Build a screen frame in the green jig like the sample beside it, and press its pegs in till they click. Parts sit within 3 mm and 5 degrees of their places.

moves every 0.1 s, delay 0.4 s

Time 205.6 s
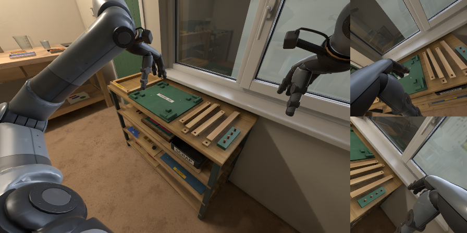C538 R574548332500600499545501589096t517487622i529606624m506607625r482607621e614536246 L476548369500600500455500410096t517513622i529394623m506393625r482393621e401554313 E527538

hold
B500500502
B500500509
B500500518
B500500528
L498500500 B500500537
R498500501 L498500500 B500500544
B500500551
L499500500 B500500557
B500500564
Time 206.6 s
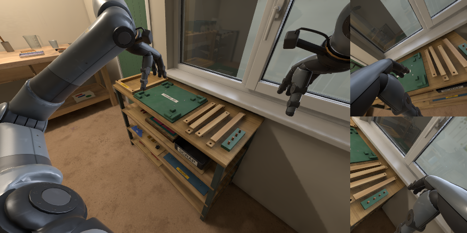C538 R574548332500600500545501589096t517487622i529606624m506607625r482607621e614536246 L476548369500600500455500410096t517513622i529394623m506393625r482393621e401554313 E527538

B500500569
R499499500 B500500574
L499500499 B500500578
B500500581
B500500583
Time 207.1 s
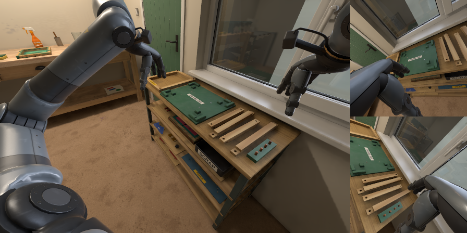C538 R573548332500600499545501589096t517487622i529606624m506607625r482607621e614536246 L476548369500600499455500410096t517513622i529394623m506393625r482393621e401554312 E527538

R499500500 L499499500 B500500583
B500500584
B500500583
B500500581
B500500578
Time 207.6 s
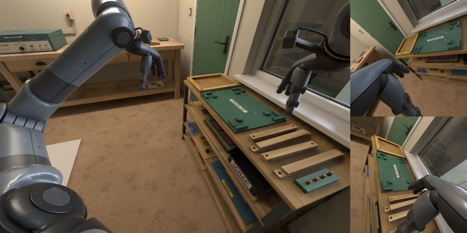C538 R573548332500600499545501589096t517487622i529606624m506607625r482607621e614536246 L476548369500600499455500410096t517513622i529394623m506393625r482393621e401554312 E527538

B500500574
L501500499 B500500569
R501500499 B500500563
B500500557
B500500550
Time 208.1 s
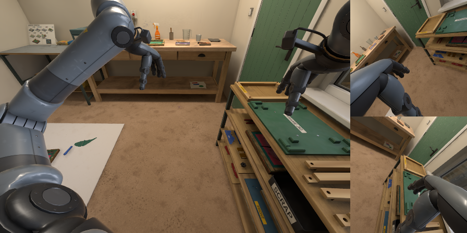C538 R573548332500600499545501589096t517487622i529606624m506607625r482607621e614536247 L476548369500600499455500410096t517513622i529394623m506393625r482393621e401554312 E527538

B500500542
R501500499 L501500500 B500500534
B500500526
L502499500 B500500518
R501500499 B500500509
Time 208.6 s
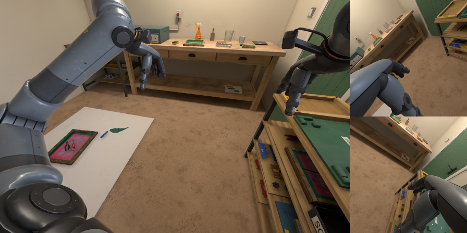C538 R573548332500600499545501589096t517487622i529606624m506607625r482607621e614536247 L476548369500600499455500410096t517513622i529394623m506393625r482393621e401554312 E527538

B502500502
B506500499
R501500500 B513500499
B519500500
B526500500
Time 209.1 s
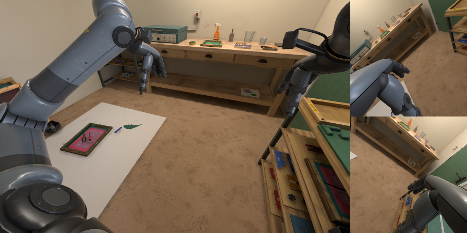C538 R574548332500600499545501589096t517487622i529606624m506607625r482607621e614536246 L476548369501600500455500410096t517513622i529394623m506393625r482393621e401554313 E527538

L501501501 B532500500
B537500500
B542500500
B548500500
B553500500
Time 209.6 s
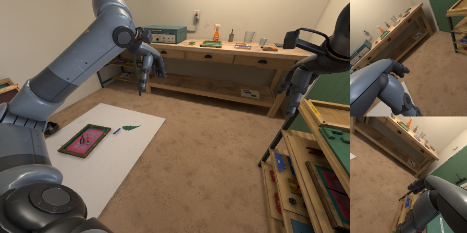C538 R574548332500600500545500589096t517487622i529606624m506607625r482607621e614536246 L476548369500600500455500410096t517513622i529394623m506393625r482393621e401554313 E527538

B558500500
B561500500
B564500500
B567500500
B570500501
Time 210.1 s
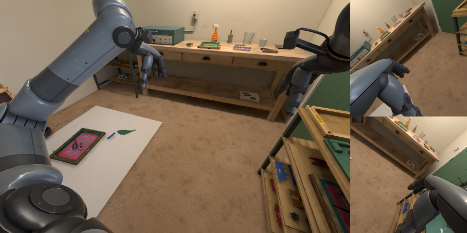C538 R574547332500600500545500589096t517487622i529606624m506607625r482607621e614536246 L476548369500600500455500410096t517513622i529394623m506393625r482393621e401554313 E527538

B572500501
B573500500
B574500500
B574500500
B573500500
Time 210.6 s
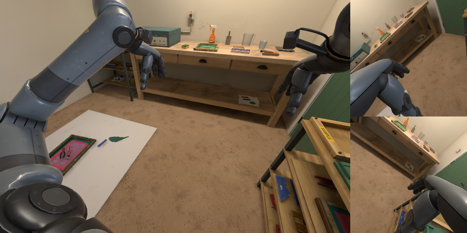C538 R574547332500600500545500589096t517487622i529606624m506607625r482607621e614536246 L476548369500600500455500410096t517513622i529394623m506393625r482393621e401554313 E527538

B572500500
B571500500
B569500501
B566500501
B562500500
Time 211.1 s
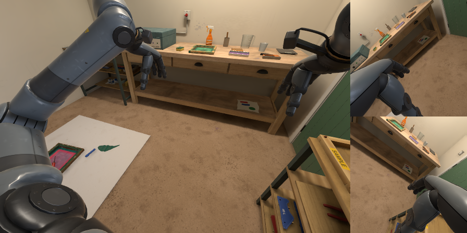C538 R574548332500600499545501589096t517487622i529606623m506607625r482607621e614536246 L476548369500600499455500410096t517513622i529394623m506393625r482393621e401554313 E527538

B559500500
B555500500
B550500500
B546500500
B540500500
